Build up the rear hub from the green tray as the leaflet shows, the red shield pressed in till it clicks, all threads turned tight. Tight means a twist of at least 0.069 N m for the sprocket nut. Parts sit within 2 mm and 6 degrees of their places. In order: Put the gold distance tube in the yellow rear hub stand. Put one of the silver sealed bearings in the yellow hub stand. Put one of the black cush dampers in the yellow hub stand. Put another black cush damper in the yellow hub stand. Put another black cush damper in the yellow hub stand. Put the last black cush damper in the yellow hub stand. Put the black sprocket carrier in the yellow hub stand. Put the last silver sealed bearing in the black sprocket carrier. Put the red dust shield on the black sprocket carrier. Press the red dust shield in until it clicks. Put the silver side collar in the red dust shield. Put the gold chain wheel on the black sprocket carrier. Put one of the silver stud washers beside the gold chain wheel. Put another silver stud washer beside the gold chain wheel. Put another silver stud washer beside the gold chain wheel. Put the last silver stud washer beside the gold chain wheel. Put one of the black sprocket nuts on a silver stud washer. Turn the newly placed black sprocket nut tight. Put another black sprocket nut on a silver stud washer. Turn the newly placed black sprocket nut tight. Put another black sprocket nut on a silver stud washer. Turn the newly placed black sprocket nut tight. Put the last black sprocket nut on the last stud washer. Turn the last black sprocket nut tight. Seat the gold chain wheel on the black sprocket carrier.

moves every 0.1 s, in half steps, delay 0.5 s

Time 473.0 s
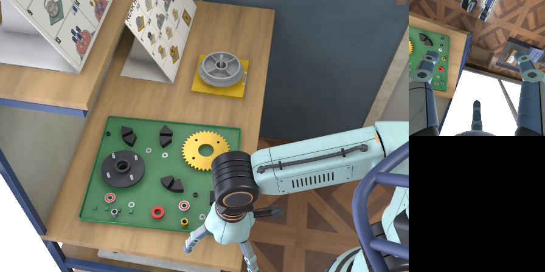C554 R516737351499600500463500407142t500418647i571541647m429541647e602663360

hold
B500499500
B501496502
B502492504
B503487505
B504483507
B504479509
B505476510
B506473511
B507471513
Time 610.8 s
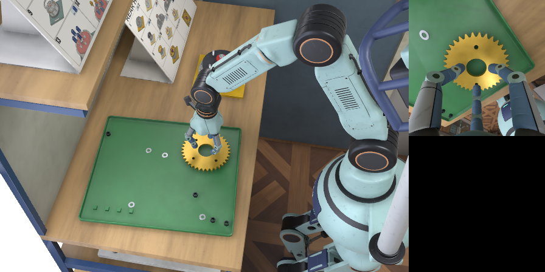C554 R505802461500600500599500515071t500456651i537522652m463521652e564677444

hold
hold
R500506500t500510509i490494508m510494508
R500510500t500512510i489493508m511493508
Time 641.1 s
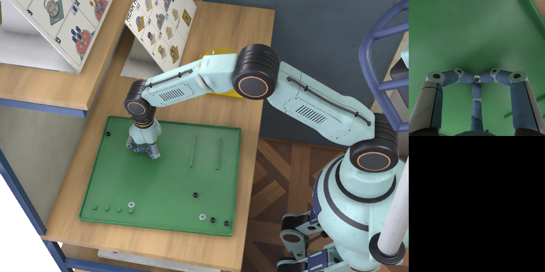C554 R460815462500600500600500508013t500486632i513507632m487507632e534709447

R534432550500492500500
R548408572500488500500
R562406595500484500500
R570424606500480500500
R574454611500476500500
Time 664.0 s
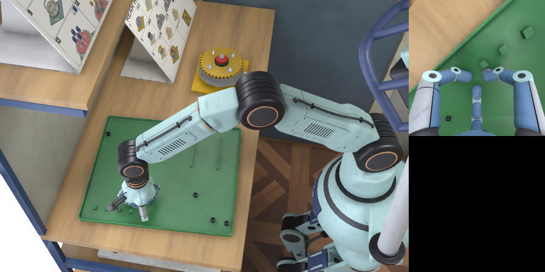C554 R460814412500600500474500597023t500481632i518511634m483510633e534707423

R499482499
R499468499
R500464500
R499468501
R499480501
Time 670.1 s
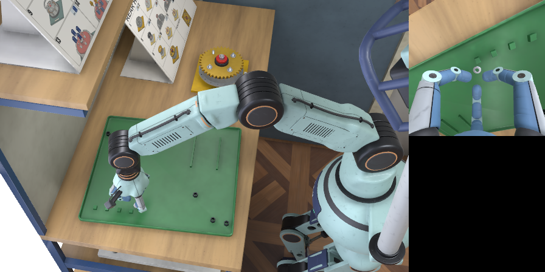C554 R455807413501600500451500587023t500481632i517510633m483510633e533708424

R500506500
Rt500504500i496498500m505498500
hold
Rt500504500i496498500
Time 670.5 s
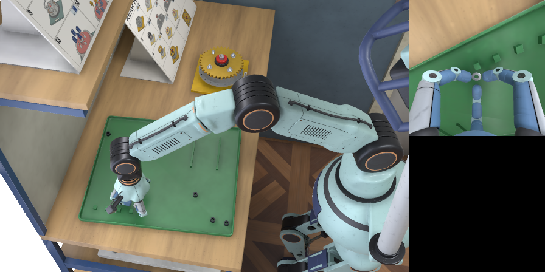C554 R455814413500600501451499587023t500481632i517510633m483510633e532711424

Rt500504500i496498500m504498500
Ri496498500m504497500
Rt500499500i500500501m500499500
Rt500501499i497498498m503498498
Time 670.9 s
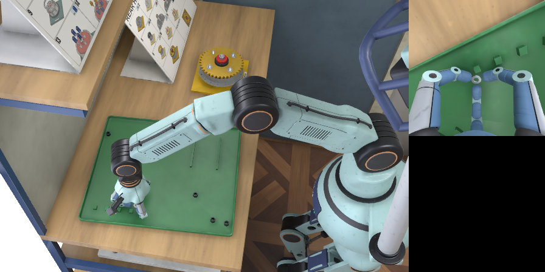C554 R455815413500600501451499587021t500481632i516509632m484509633e531712424

Rt500502497i496498496m504497496
Rt500503498i496498497
Ri495497497m505497497
hold
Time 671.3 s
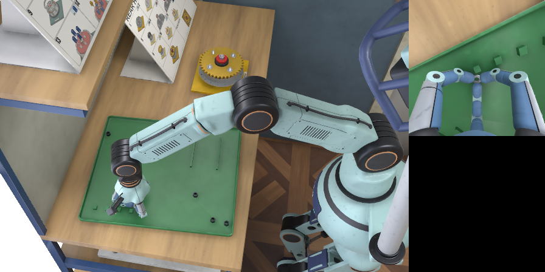C554 R455815413500600501451499587013t500486633i513507633m488507633e531711424

hold
R505486509
R511464525500502500500
R520430549499506501500
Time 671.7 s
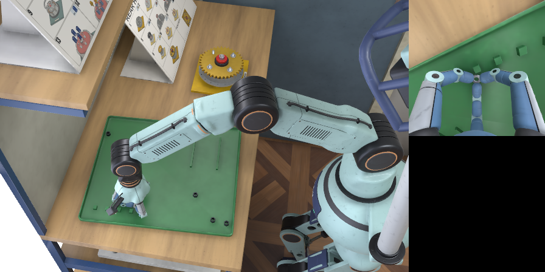C554 R455816413500600501451499587013t500485632i513507632m488507632e531712424

R530404573500508500500
R538402592500512500500
R544414608499516499500
R548444615500518497500
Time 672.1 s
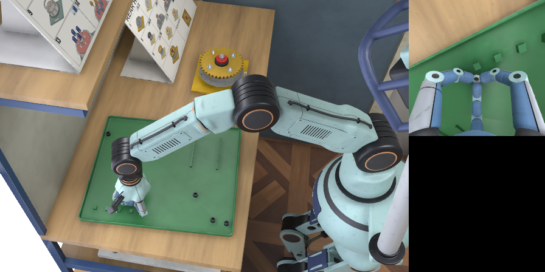C554 R456813415500600501451499587013t500485632i513507632m488507633e532711424

R550474616501520499500
R548492618501524499500
R548498618501528499500
R548500618501530499500
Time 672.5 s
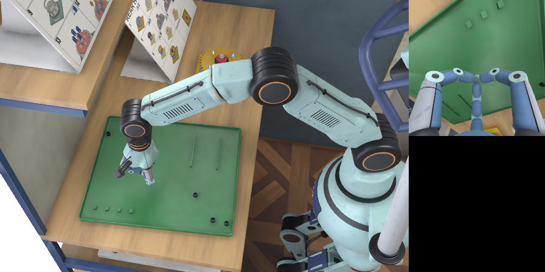C554 R462794432499600500458499591013t500485632i512507632m488507633e541697432

R549500619501530499500
R547500616500530500500
R545500615500532500500
R548500615501532499500
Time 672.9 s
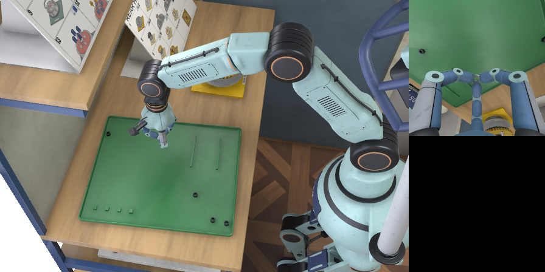C554 R473788458499600500473500596013t500485632i512507632m488507633e549689442

R547500616503530500500
R548500618503530500500
R547500613501528499500
R547498616501526499500
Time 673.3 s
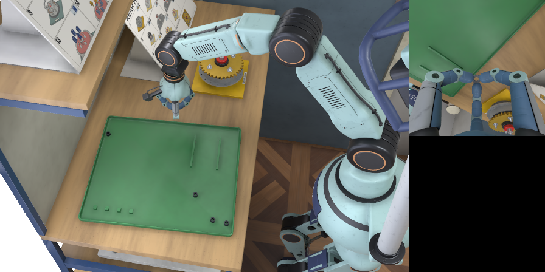C554 R483788485499600500497500600012t500485632i512507632m488507633e554687452

R548500618500522500500
R547500616501518501500
R544500613503516500500
R539500599501512499500
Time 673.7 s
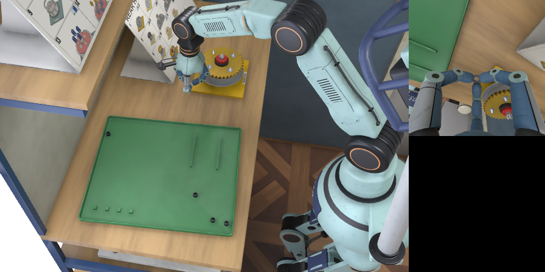C554 R493788511499600500520500598012t500485632i512507632m488507633e557689463

R532502578501510499500
R522500552
R512500532501504501500
R505504514
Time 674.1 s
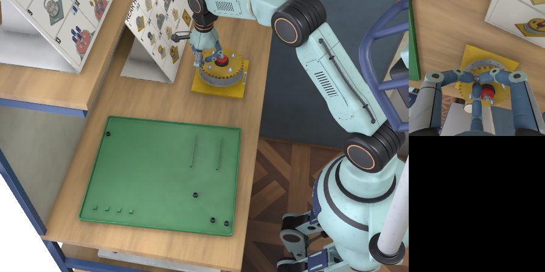C554 R503788537499600500536500593012t500485632i512507632m488507633e560694476

R501510504
R500516500501500499500
R499522499
R499516499
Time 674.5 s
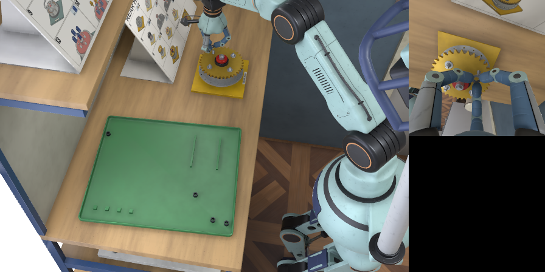C554 R509788553500600501542500591012t500485632i512507632m488507633e561702486

hold
hold
hold
hold
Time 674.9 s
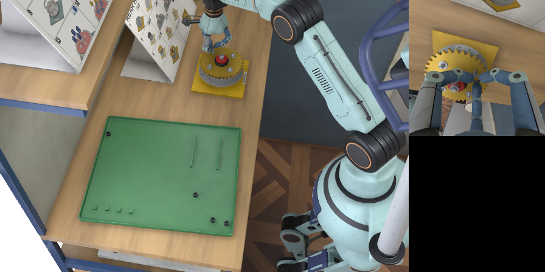C554 R509791554500600501543499590012t500485632i512507632m488507633e561703488

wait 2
R501502499
R504502499
R504502499
R504502499497500500500
R501506499
R500508500500500500500
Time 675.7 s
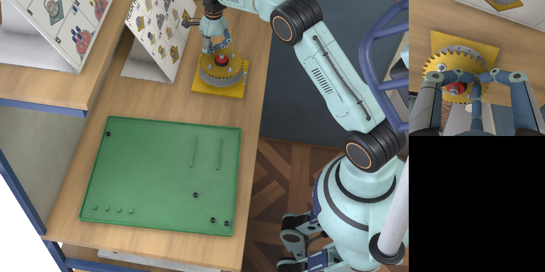C554 R509792554500600501543499590012t500485632i512507632m488507633e561704488

R500514500
R500516500
R500516500
R500510500
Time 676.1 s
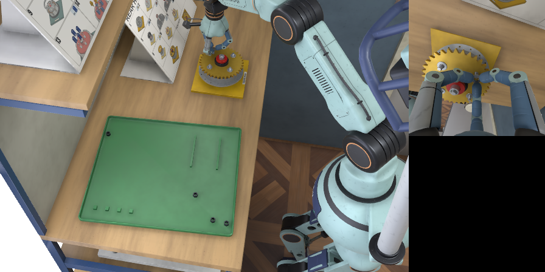C554 R510793553500600500543500590012t500485632i512507632m488507633e561703488

hold
hold
R500500500
hold
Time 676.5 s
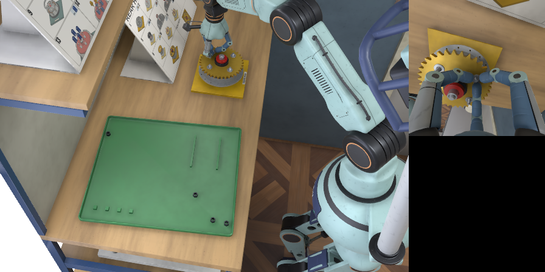C554 R510796553500600500543500590012t500485632i512507632m488507633e561704488

Rt500503499i497498498m503498498
Rt500501499i499499499m501499499
Rt500499500i501501500m499501500
Rt500496500i503502500m497502500
Rm496502500
Ri503502500m496502500
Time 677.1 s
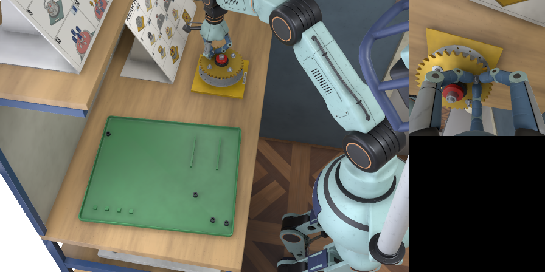C554 R510797553500600500543500590012t500485632i512507632m488507633e561705489

hold
hold
hold
hold
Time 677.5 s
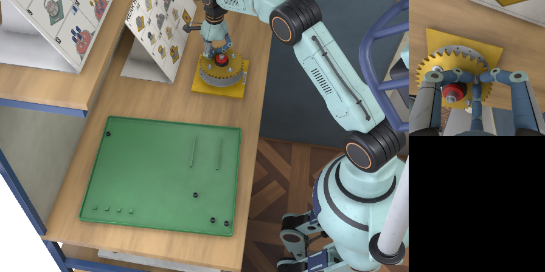C554 R510797553500600500543500590016t500483632i514508632m487508632e561705489

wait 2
R500488500
R500474500
R500454500
R500442500
R500448500
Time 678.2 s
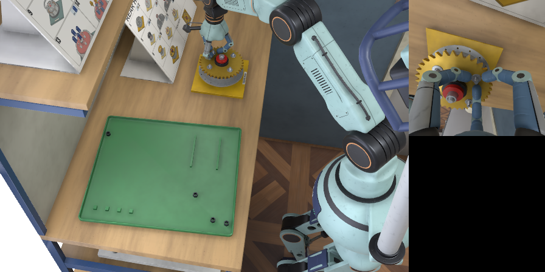C554 R510797553500600500543500590021t500481632i516509632m484509633e561705489

R500466500
R500484500
hold
hold
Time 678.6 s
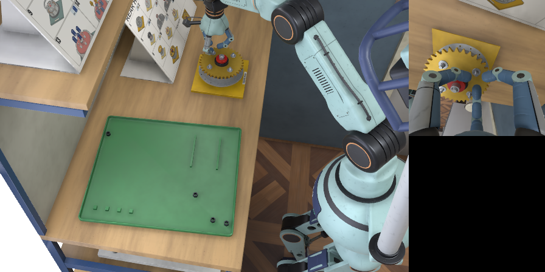C554 R510790553500600500543500590021t500481632i516509632m484509633e561703488

hold
Rt500498502i502502502m498502502
Rt500486510i514508511m486508511
Rt500462517i534520517m466520517
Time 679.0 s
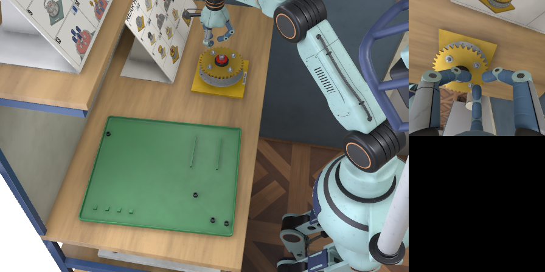C554 R510783553500600500543500590021t500481632i516509632m484509633e563700486

Rt500451514i548527513m453527513
Rt500452504i543525504m457525504
hold
Rt500485497
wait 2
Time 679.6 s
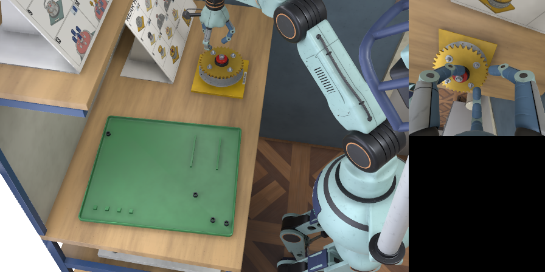C554 R510783553500600500543500590067t500458647i536521647m464521647e563700486

R499500496t500513500i490494499m510494499
R499500490i490494500
R498500480500498500500i491495499
R498500470500496500500t500506499i491495499m508495499
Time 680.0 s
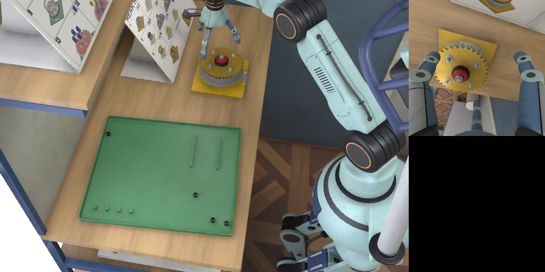C554 R510783553500600500543500590142t500419647i570541647m429541647e563700486

R495500459500496500500t500505500i491494500m510494500
R494498451500496500500t500505500i490494500m511494500
R492500440500496500500t500506500i489494500m511494500
R492500430500494500500t500507500i490494500m510494500
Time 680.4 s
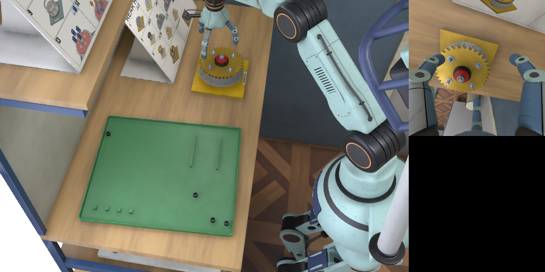C554 R510783552500600500542500591125t500430647i562536647m438536647e563700486

R493500426500494500500t500507500i490494500m511494500
R492500424499492499500t500508500i490494500m511494500
R492500424497492500500t500508500i490494500m510494500
R491498423499492501500t500509500i490494500m510494500
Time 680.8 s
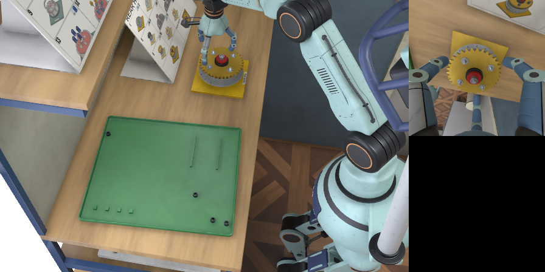C554 R509783542500600501540499592106t500436647i552530647m449530647e563694480

R491498423500490500500t500509500i490494500m510494500
R491500423499488499500t500511500i489494500m510494500
R491500423499488499500t500512500i489494500m510494500
R492500422499488499500t500512500i489494500m510494500
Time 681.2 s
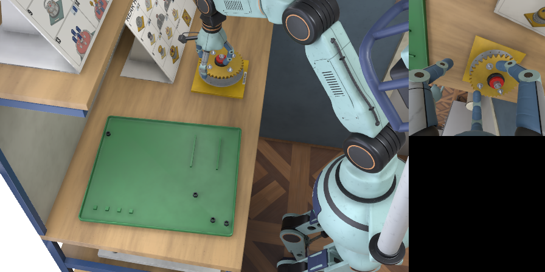C554 R508783526500600501535499594082t500445647i540523647m461523647e565687470

R492500424499486501500t500513500i489494500m510494500
R491500423499486501500t500513500i495497500m505497500
R491500423499486499500t500513500i495497500m505497500
R491500423499484499500t500507499i498499499m502499499
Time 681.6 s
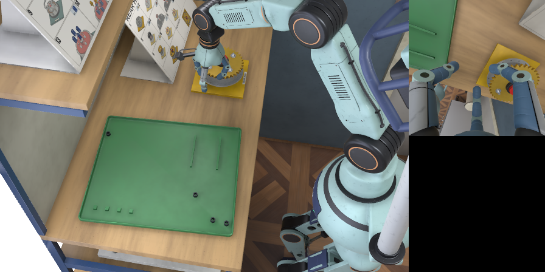C554 R506783508500600501527500596056t500457647i528516647m472516647e566681461

R491500423499484501500t500503498i492496497m507496497
R492498424499486501500t500505500i499499500m502499500
R492498424500486500500t500503499i497498499m503498499
R492500424499488499500t500505499i496497498m504498498
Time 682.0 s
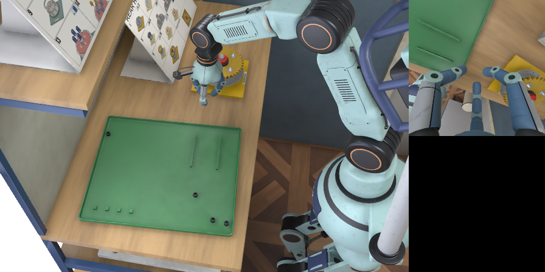C554 R504783491500600501517500599031t500472647i518511647m481511647e569677453

R491500423497488500500t500502501i501501501m499501501
R491500423499488501500t500502500i498499500m502499500
R491500423500490500500t500503499i497498499m503498499
R492500424499492499500t500500501i503501501m498501501
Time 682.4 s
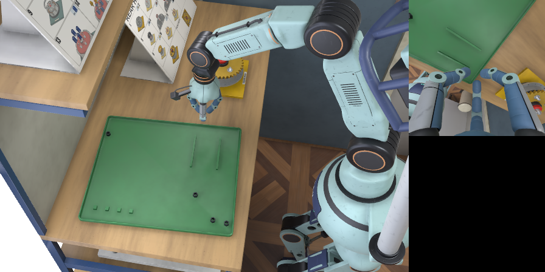C554 R503783474500600501505499600019t500479646i514508646m486508646e571674446

R491500423497492500500t500499501
R492500424499492501500
R492500424499492501500i502502501
R492498430500494500500
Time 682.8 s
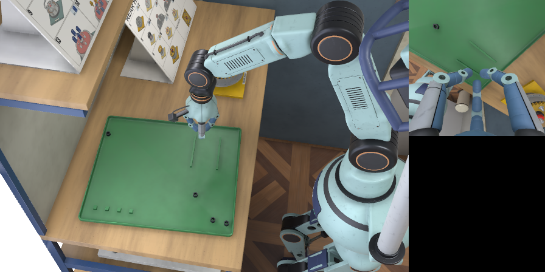C554 R501783457500600500496500600016t500482646i513507646m487508646e572672440

R493500437500496500500
R493500447497496500500
R494502457497496500500
R496510469
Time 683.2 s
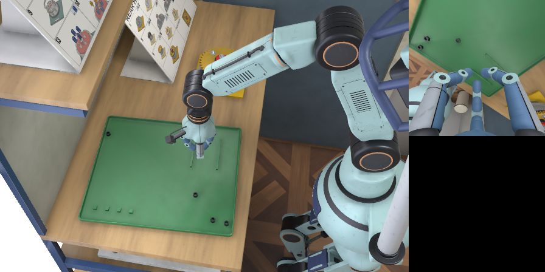C554 R500783440500600500490500599019t500482647i515508646m485509646e572672436

R497530479500498500500
R498548486
R499564493
R500570500
